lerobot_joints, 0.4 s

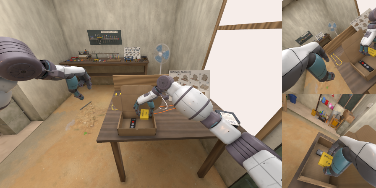R joints 83 29 -48 94 81 -82 -33, 736 -22 948, -1 0 -100, 11 99 0, 50, tips 21 21 153, 30 91 154, 6 92 154. L joints 81 64 -30 130 58 -82 42, 656 273 1166, 25 -4 -97, -95 16 -25, 31, tips 21 -23 153, 21 -93 155, 9 -54 93. Torso joints 436. Base. Head 0 31. Camera 225 -2 1413, 85 0 -52, 0 -100 0
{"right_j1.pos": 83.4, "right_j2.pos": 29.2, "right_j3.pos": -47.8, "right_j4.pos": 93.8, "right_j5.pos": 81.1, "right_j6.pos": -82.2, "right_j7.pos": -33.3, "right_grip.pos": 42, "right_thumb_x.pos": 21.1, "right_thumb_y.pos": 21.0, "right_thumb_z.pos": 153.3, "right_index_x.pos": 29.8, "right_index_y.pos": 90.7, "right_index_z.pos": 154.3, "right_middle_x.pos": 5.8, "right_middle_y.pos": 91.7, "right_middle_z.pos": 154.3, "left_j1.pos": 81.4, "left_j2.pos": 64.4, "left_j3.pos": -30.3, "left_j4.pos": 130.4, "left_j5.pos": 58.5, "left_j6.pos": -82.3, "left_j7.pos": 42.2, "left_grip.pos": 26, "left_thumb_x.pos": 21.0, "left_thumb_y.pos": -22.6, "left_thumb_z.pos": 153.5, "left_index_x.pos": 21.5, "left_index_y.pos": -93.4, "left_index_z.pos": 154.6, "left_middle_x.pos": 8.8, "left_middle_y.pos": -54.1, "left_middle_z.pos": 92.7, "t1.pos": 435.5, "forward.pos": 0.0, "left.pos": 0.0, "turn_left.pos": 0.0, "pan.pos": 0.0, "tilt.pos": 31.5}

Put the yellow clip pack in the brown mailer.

{"right_j1.pos": 80.4, "right_j2.pos": 27.3, "right_j3.pos": -49.7, "right_j4.pos": 90.5, "right_j5.pos": 77.9, "right_j6.pos": -78.7, "right_j7.pos": -36.4, "right_grip.pos": 30, "right_thumb_x.pos": 21.5, "right_thumb_y.pos": 33.5, "right_thumb_z.pos": 151.1, "right_index_x.pos": 29.7, "right_index_y.pos": 83.2, "right_index_z.pos": 153.2, "right_middle_x.pos": 5.9, "right_middle_y.pos": 87.2, "right_middle_z.pos": 153.3, "left_j1.pos": 81.3, "left_j2.pos": 64.5, "left_j3.pos": -30.3, "left_j4.pos": 130.4, "left_j5.pos": 58.5, "left_j6.pos": -82.2, "left_j7.pos": 42.2, "left_grip.pos": 26, "left_thumb_x.pos": 21.0, "left_thumb_y.pos": -22.8, "left_thumb_z.pos": 153.5, "left_index_x.pos": 21.2, "left_index_y.pos": -93.0, "left_index_z.pos": 154.6, "left_middle_x.pos": 8.8, "left_middle_y.pos": -54.1, "left_middle_z.pos": 92.8, "t1.pos": 435.5, "forward.pos": 0.1, "left.pos": -0.1, "turn_left.pos": 0.0, "pan.pos": 0.0, "tilt.pos": 31.5}
